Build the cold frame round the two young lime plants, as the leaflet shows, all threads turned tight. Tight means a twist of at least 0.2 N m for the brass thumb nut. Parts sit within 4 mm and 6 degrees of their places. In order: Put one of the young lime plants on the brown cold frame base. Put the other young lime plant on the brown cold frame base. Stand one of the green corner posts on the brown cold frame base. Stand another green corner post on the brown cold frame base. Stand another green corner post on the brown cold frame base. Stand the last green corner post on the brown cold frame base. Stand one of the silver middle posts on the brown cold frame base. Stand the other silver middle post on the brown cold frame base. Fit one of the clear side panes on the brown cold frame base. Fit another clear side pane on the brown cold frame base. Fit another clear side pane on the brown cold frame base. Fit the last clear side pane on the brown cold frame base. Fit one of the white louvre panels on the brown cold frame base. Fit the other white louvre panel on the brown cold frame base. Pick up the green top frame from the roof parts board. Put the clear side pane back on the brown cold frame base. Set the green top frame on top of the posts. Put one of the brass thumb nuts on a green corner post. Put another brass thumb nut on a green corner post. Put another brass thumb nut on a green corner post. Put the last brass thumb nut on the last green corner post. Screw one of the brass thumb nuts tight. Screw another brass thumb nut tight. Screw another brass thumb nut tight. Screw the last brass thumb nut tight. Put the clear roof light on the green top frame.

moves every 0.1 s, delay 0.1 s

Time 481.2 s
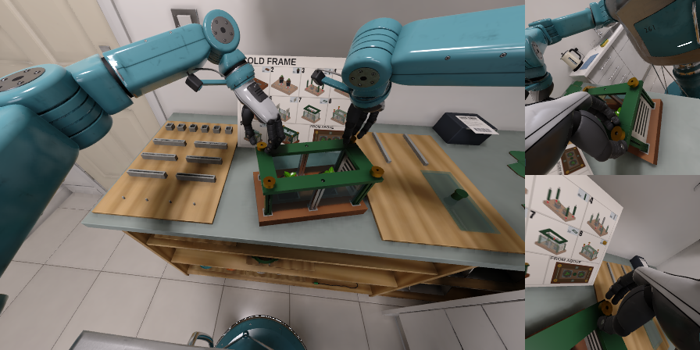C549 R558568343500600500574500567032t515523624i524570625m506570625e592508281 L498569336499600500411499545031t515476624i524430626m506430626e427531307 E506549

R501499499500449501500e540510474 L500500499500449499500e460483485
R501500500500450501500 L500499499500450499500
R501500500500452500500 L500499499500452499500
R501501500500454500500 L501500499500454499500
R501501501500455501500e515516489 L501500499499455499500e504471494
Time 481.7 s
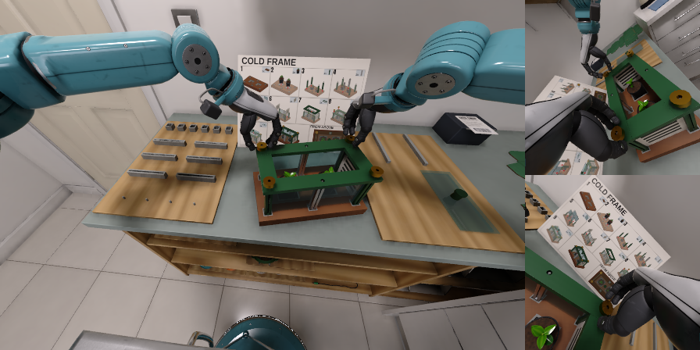C549 R558568343501600500501500600032t515523624i524570625m506570625e611514269 L498569336499600500406499465031t515476624i524430626m506430626e409522301 E506549

R501500501500455501500 L501500499499455499500
R501499501500454501500 L501500500500454500500
R501500501500453500500e497528513 L501500501500452500500
R501501501500451500500t501501500 L501500501500450500500i500502499m500501499
R500503501500449500500t501505499i500498500m500499500 L500501500500449500500t500496499i500504499m500503499e545484503
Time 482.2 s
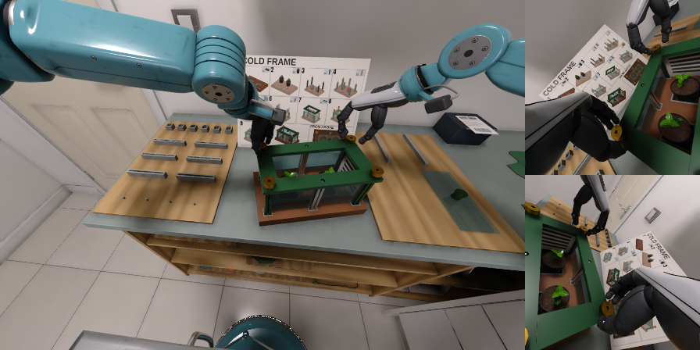C549 R558568343500600500421500562032t515523624i524570625m506570625e615524268 L498569336500600500471500404031t515476624i524430626m506430626e417509300 E506549

R499502501500448500500t500504500i500497500m500497500 L500502500500448500500t500497500i500504500m500504500
R499502501500447500500t500504500i500495500m500496500e458505535 L500502500500447501500t500497500i500504500m500504500
R499502501500451500500t500503500i500495500m500496500 L501502500499451501500i500504500m500504500
R499503500500463499500t500504500i500495500m500496500 L501503499499463501500t500497500i500505500m500505500
R500504499500478499500t500504500i500495500m500496500 L500504499499478500500i500504500
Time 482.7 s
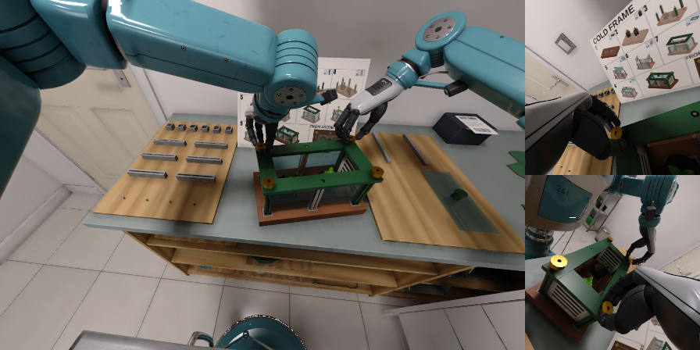C549 R558569343499600500403499477022t515528624i524564625m506566625e598531284 L498569336500600500557500418022t516473624i524437625m506435625e441505301 E506549

R500502500500494499500t500498500i500495500m500496500 L500503499500494500500t499502500i500504500m500499500
R500501500500511498500t500501500i500499500m501500500 L500501499500511500500t500497499i500501499m500502499e494496499
R501501500500531498500t500508498i499498499m500499499 L500501500500531500500t501491498i499503499m500504498
R502500500500547499500t501514496i499496498m500497498e549498466 L500500499500547500500t501489497i499504498m500506498
R501500500501554500500t502515496i499494498m499494498 L500500499500554500500t500491498e451502498
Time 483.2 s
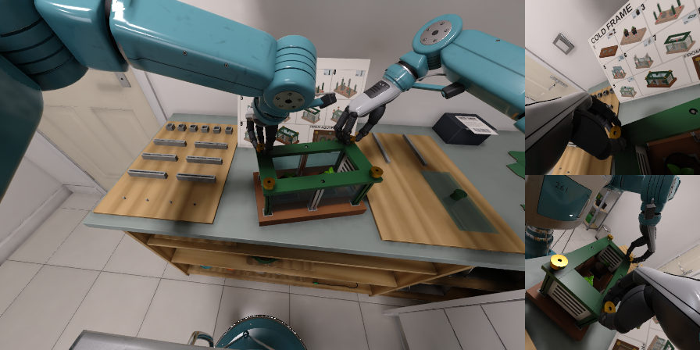C549 R558571344501600500400501494018t515530624i524561625m507565625e598531284 L498571337500600500542500409018t516471624i524439625m506437625e441505301 E506549

R500500499501554501500m499493497 L499499499500554500500t499490498i499506498
R499499499501551501500i499494498 L499499499500551499500t499489497m500506498
R499499499500549501500m500492497e516482478 L499499500500549499500e458515495
R499499500501547501500m500493498 L499499501500547499500
R500499499501546501500 L499499500500546499500
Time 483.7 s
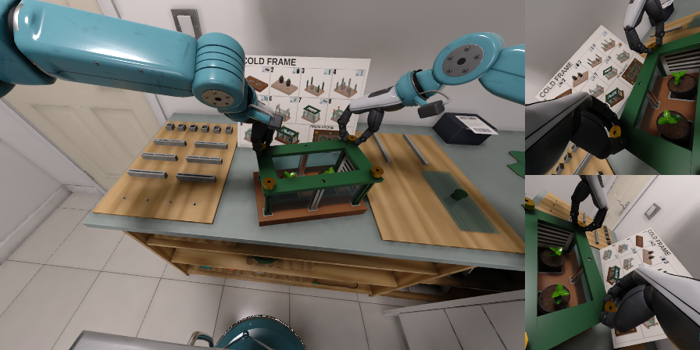C549 R558570343501600499435501576017t515531624i524561625m506564625e615525268 L498570336499600500452499412017t516470624i524439625m507437625e417510300 E506549

R500499500500545501500 L500499501500545499500
R500499500500544501500e488483507 L500499501500544499500
R499499500500544500500 L500499501500544499500
R499500500500546500500 L499499501500546500500
R499500500500549500500e469485523 L499499501501548500500
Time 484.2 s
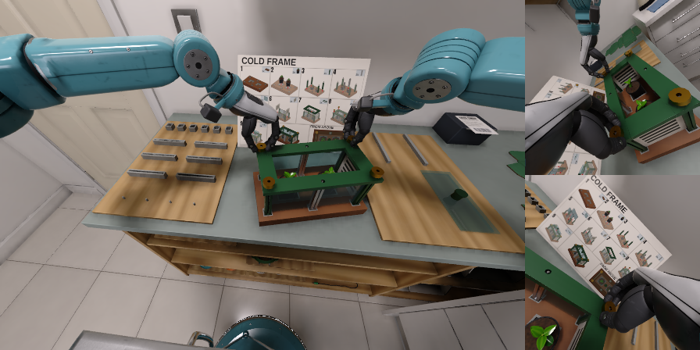C549 R558570343500600500510500599017t515531624i524561625m506564625e612517269 L498570336500600499403500474017t516470624i524439625m507437625e409521301 E506549

R500500500500552500500 L500500501501551499500
R499500500500554500500e458490527 L500500501500553500500
R499500500500554500500 L500500500500555500500
R499500499499553500500t501511497i499495499m500494498 L501500499501554500500t499491498i499505499m499506498
R499500499499541500500t500505499i500498499m500497499e466502517 L501500499501541500500t499496499i500502499m500502499
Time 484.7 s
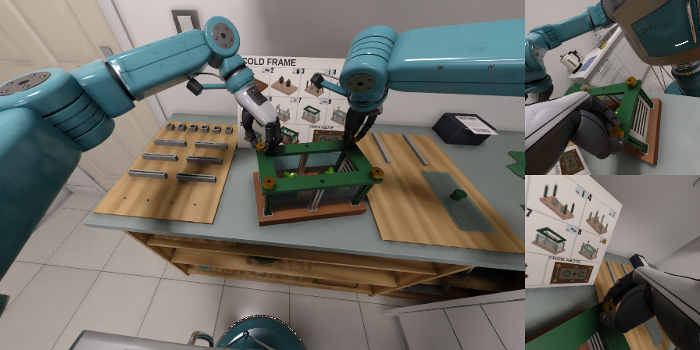C549 R558571344500600501587500550017t515531624i524561625m506564625e593512282 L498571337501600500422501563017t516470624i524439625m507437625e427532307 E506549

R499500499499524500500t500499500i500500499m500501500 L501500500500523501500t500501500i500499500m500499500
R499500499500510500500t500499500i500501500e490496502 L500499500501510502500t500501500
R499500499500503500500t500499500i500502500m500502500 Lt500502500i500498500m500498500
Rt500498500i500502500m500502500 Lt500502500i500497500m500498500
Rt500496500i500505500m500504500 L500501500500500500500t500504500i500495500m500495500
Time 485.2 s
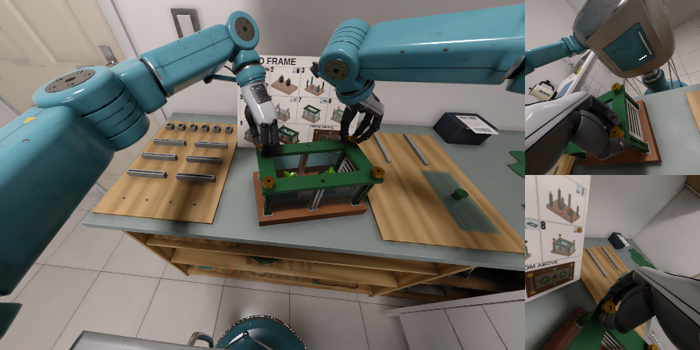C549 R558570343500600500598500520021t515529624i524563625m507567625e583511286 L498570336500600500445500584022t516473624i524437625m507435625e441532308 E506549

Rt500495500i500508500m500504500 L500501500i500494500m500495500
Ri500506500m500502500 Lt499502500
hold
hold
R500497500500492500500 L500497500500492500500
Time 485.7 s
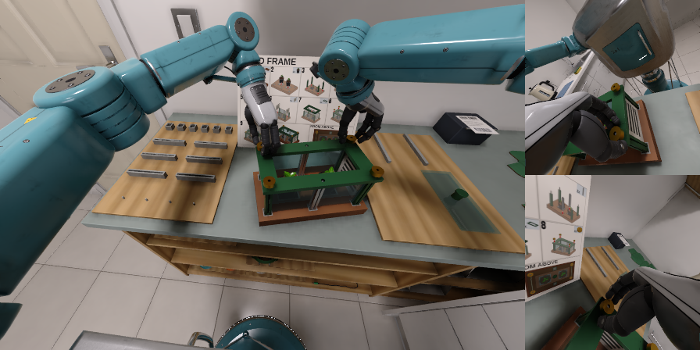C549 R557570343500600500598500520032t515524624i524570625m507570625e583511286 L498570336500600500446500584031t515476624i524430625m507430625e441532308 E506549

R500494500500482500500 L499494500500482500500e477495499
R500495500500467500500 L499495500500467500500e459495497
R500498499500455500500 L499498499500455500500e448497494
R500501499500449500500 L500500500500449500500
R500499500500449500500 L500499500500448499500
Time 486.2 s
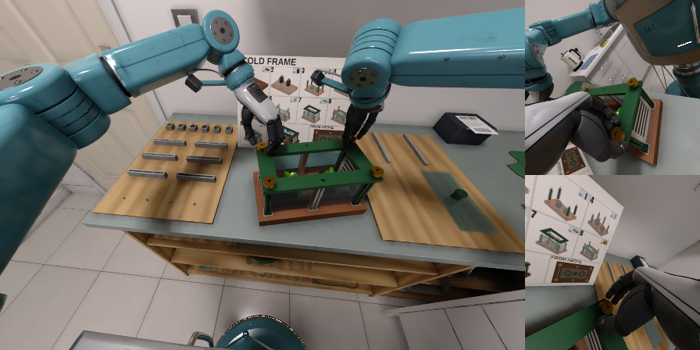C549 R557569343500600500574500568032t515524624i524571625m507570625e593509281 L498569336499600500411499545031t515476624i524430625m507430625e426531307 E506549

R501500500500449500500e539510474 L500499499500449499500e461482485
R501500500500450501500 L500499499499450499500
R501500500500452501500 L501500499499452499500
R501500500500454501500 L501500499500454499500
R501500501500455501500e516514489 L500500499500455499500e505470492
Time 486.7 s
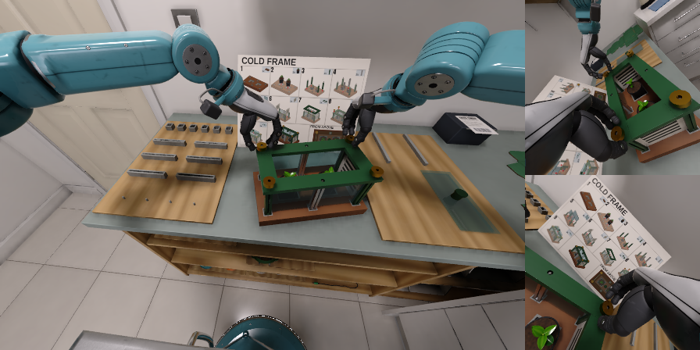C549 R557569343501600500501500600032t515524624i524571625m507570625e611515269 L498569336499600500406499465031t515476624i524430625m507430625e409521301 E506549

R501500501500455500500 L501500499500455500500
R501500501500455500500 L501500500500454500500
R501501501500453500500e497527512 L501500501500452500500e531479502
R501501501500451500500t500501500i500498500m500498500 L500500501500450500500i500499501
R500502501500449500500t501505499i500499500 L501500500500449500500t500496500i500501500m500503499e546484503
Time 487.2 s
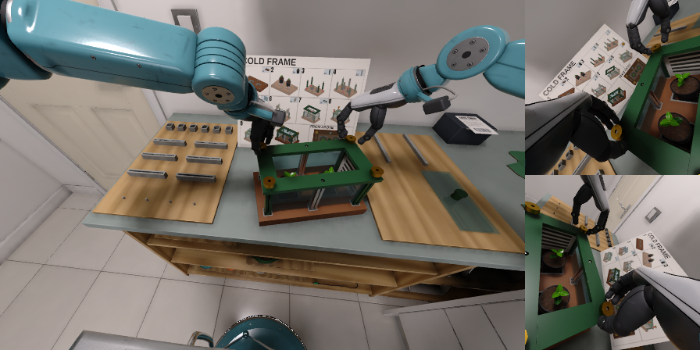C549 R558569343501600500421501561032t515524624i524570625m507570625e615525268 L498569336500600500471500404031t515476624i524430625m507430625e418508299 E506549

R500502501500448500500t500501500i500501500m500499500 L501502500499448500500t500498500i500503500m500504500
R499502500500447500500t500504500i500496500m500495500 L500502501500447500500t500496500i500506500m500505500
R499502500500451500500i500496500 L500503500500451500500m500504500e547502502
R499503500500463500500t500504500i500496500m500495500 L501503499499463501500t500497500i500505500m500505500
R500503500500478499500t500501500i500496500m500495500 L501503499499478501500t500497500i500506500m500505500
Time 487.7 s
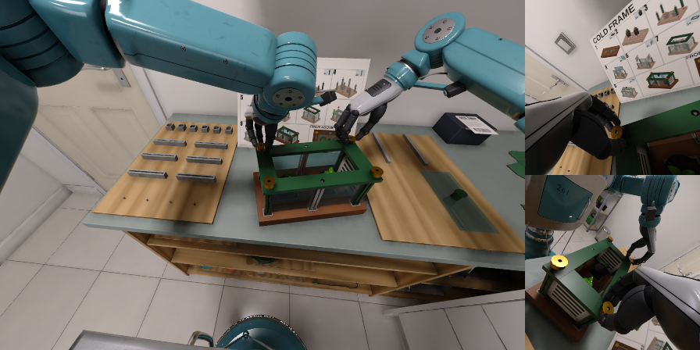C549 R558570343499600500403499477023t515528624i524566625m507565625e598532284 L498570336500600501557500418022t515472624i524435626m507435625e441504301 E506549

R500502500500494498500t500499500i500496500m500499500 L500502499500494500500t500502500i500506500m500499500
R500501500500511498500i500496500 L500502499500511500500t500497499i499501499m500502499
R501500500500531499500i500496500e537498479 L500501499500531500500t501491498i499502498m500504498e473494500
R501500500500547500500i500496500 L500500499500547500500t501490498
R501500499500554500500t500502500i499500500m500499500 L499500499500553500500t500492498i499503499
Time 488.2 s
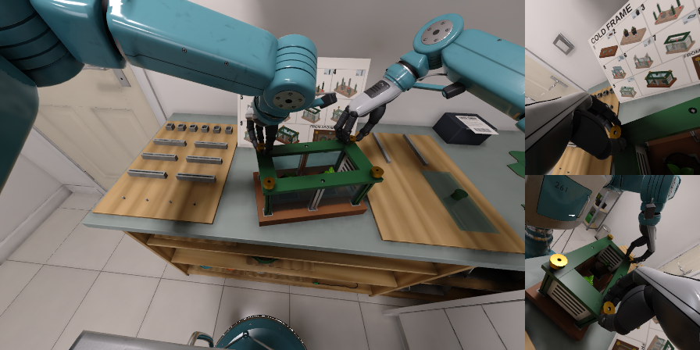C549 R558570343501600500400501494021t515526624i524561625m507564626e598531284 L498570336500600500542500409019t516471624i524438625m507437625e441504300 E506549

R500499499501554500500t501508498i499499499m500496498e537490465 L499500499500554499500t499492498i499505499m499504498e449508497
R500499500501551501500t501512497i499497498m499493497 L500500500500551499500t499490498i499506499m499505498
R499499500501549501500t501514496i499494498m499492497 L500499500500549499500t499489497m500506498
R499499500501547501500e508480485 L500500500500547500500t499488497i499507498e466517496
R499499499501545501500 L499500500500546499500t500487497i499508498m500508498
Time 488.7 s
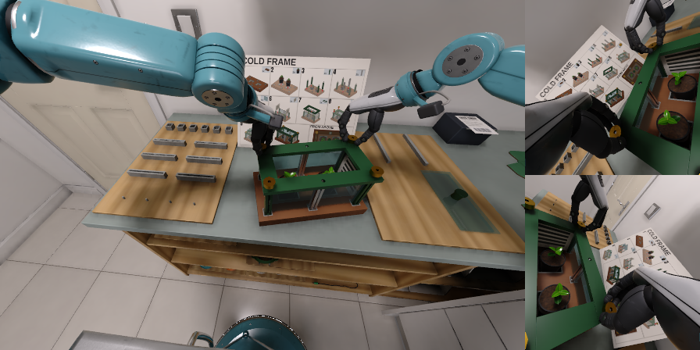C549 R558570343501600500435501576016t515530624i523559624m506563625e615526268 L498570336500600500452500412018t516470624i524438625m506437625e417509299 E506549

R500499499500545501500 L499500500500545499500
R500499500500545501500 L499499502500544499500
R500499500500545500500m500492497 L499500502500544500500
R500499500500546500500e476485519 L499500501500546500500
R499500500500548500500 L500500500500548500500
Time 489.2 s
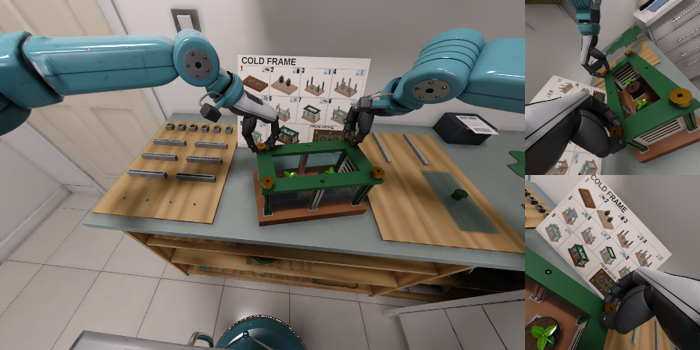C549 R558570343500600500503500600016t515530624i523559624m506563625e612518269 L498570336500600500406500466017t516470624i524438626m507437626e409521301 E506549

R499500500500551500500e463487526 L500500501501551500500
R499500500500553500500 L500500501501554499500
R500500499500554500500e456494526 L500500500500555500500
R499500499500554500500t501510498i499496499m500493498e455497524 L501500500500553500500t499489496i499506498m500506497
R499500499499541500500t500504499i500498500m500497499e465498516 L501500499501540500500t500495499i500502499m500503499
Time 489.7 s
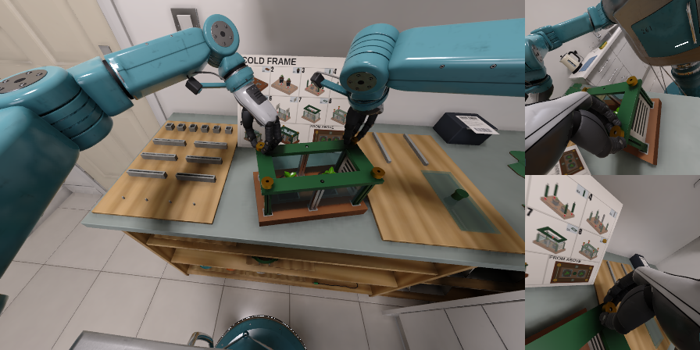C549 R558570343500600501587500550016t515530624i523559625m506563625e593512282 L498570336500600499422501563017t516470624i524438626m506437626e426531307 E506549

R498500499499523500500t500499500i500501500m500500499e478495507 L500500499501524501500t500501500i500499500m500499500
R499500499500510500500t500499500m500501500 L500500499501511502500
Rt500498500i500502500m500501500 Lt500501500i500498500m500498500
Rt500498500i500502500m500502500 Lt500502500i500498500m500498500
Rt500496500i500505500m500505500 Lt500504500i500495500m500495500
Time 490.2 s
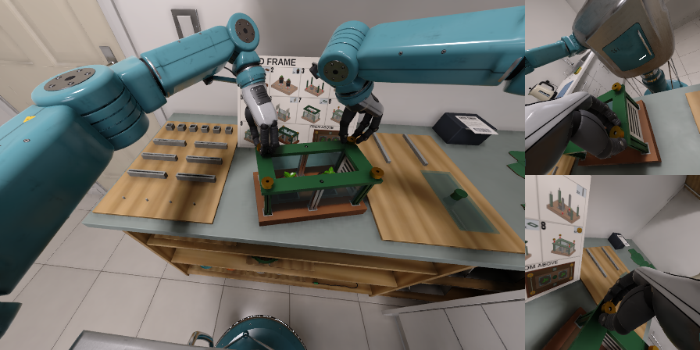C549 R557570343500600501598500520021t515528624i524562625m507566626e583511286 L498570336500600500446500584022t516472624i524436626m507435626e441531308 E506549

Rt500496500i500508500 Lt500506500i500493500m500493500
Ri500509500 Lt499503500i500495500m500493500
Lm500497500
Ri500501500 Lm500501500
hold
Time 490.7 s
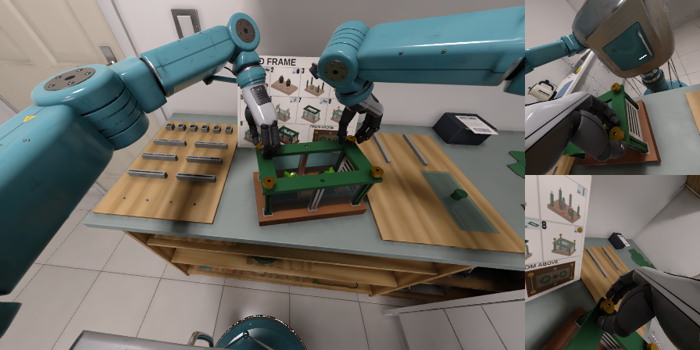C549 R557570343500600500598500521032t515524624i524572625m507570626e583511286 L498570336500600500445500584033t515477624i524430626m507428626e441531308 E506549

R500499500500496500500 L500498501500496500500
R500496500500488500500 L500496501500488500500
R500495500500476500500 L500495500500475500500
R500496499500462500500e529493483 L500497499500462500500e453498496
R500499499500453500500e537496478 L499499499500453499500
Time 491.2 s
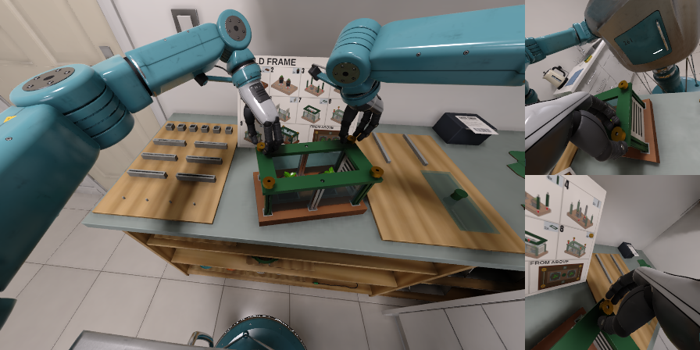C549 R557569343500600500590500545032t515524624i524570625m507570626e587510284 L498569336499600500426499567032t515477625i524430626m507430626e435531308 E506549

R501500499500450500500 L499499499500450499500
R501500500500450500500 L500499499500450499500
R501500500500450500500e537511475 L501499499500450499500e466480485
R501500500500452501500 L501500499499451499500
R501499500500454501500 L500500499499454499500
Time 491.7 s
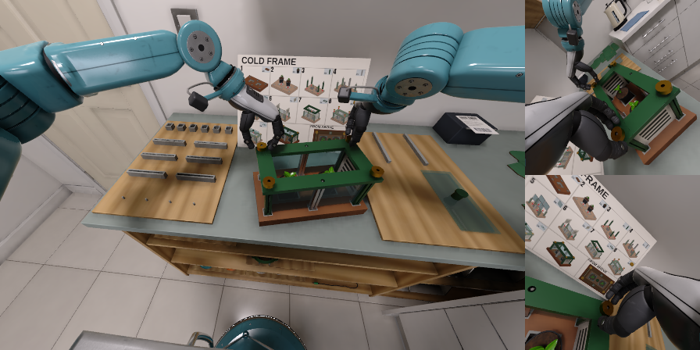C549 R558569343501600500529500596032t515524624i524570625m507570626e606512272 L498569336499600500400499493032t515477625i524430626m507430626e412525303 E506549

R501500501500456501500 L501500500500456499500e498470491
R501501501500456500500 L501500500500455499500
R501500501500455500500 L501500499500455500500
R501500501500455500500 L501500500500454500500e525475499
R501501501500454500500t500501500m500498499e495523513 L501500501500454500500t500498500i500502500m500502500
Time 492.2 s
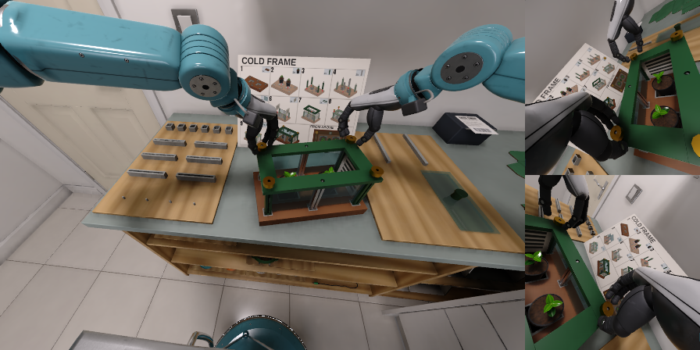C549 R558568343500600500443500582032t515524624i524570625m507570626e615521266 L498569336499600500444499417032t515477625i524430626m507430626e412511299 E506549

R500501500500452500500t501501500 L501500500500452500500t500496499i500503499m500503499
R500502500500451500500t501506500i500498500m499496499 L500501500500451500500t500498500i500502500m500502500
R500502501500450500500t500502500i500497500m500496500 L500502500500450500500t500496500i500505500m500505500e546491502
R499502501500450500500t500503500i500496500m500496500 L500502500499450500500m500505500
R499503500500459500500t500503500i500496500m500496500 L501503500499459500500t500496500i500506500m500506500
